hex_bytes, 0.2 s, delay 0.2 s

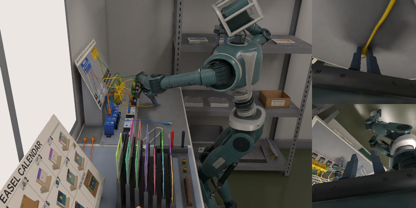R 414 457 1920, -15 96 -24, 89 3 -45, 32. L 11 792 1761, 41 89 20, -44 0 90, 14. Base. Camera 807, 1 41 91, 100 -2 0

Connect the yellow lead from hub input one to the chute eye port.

800800800800800800B467037FE60F800800800F0E800800800
